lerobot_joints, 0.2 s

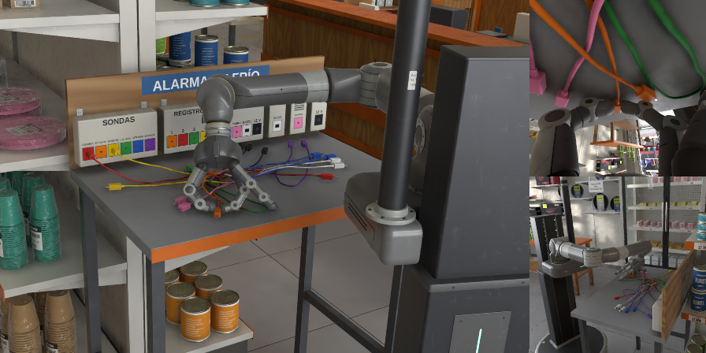R joints 5 89 87 98 -90 99 162, 328 413 6, -50 5 -87, -19 -98 5, 8, tips 0 -17 156, 30 126 155, 0 14 160, -30 124 158. Torso joints 730. Camera -1175 636 687, 91 -20 -36, -20 -98 4
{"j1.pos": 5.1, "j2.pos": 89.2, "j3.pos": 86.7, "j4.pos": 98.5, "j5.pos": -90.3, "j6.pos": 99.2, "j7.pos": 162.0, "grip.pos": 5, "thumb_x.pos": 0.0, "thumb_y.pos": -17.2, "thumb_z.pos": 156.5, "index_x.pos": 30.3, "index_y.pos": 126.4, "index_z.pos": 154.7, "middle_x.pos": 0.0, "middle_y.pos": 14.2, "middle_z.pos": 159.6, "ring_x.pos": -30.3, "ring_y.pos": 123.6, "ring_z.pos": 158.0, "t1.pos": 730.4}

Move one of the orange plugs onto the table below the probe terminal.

{"j1.pos": 5.5, "j2.pos": 88.4, "j3.pos": 87.4, "j4.pos": 98.7, "j5.pos": -89.6, "j6.pos": 99.3, "j7.pos": 161.1, "grip.pos": 0, "thumb_x.pos": 0.0, "thumb_y.pos": 2.8, "thumb_z.pos": 144.2, "index_x.pos": 30.3, "index_y.pos": 122.0, "index_z.pos": 158.6, "middle_x.pos": 0.0, "middle_y.pos": -19.8, "middle_z.pos": 133.5, "ring_x.pos": -30.3, "ring_y.pos": 126.0, "ring_z.pos": 155.7, "t1.pos": 730.4}
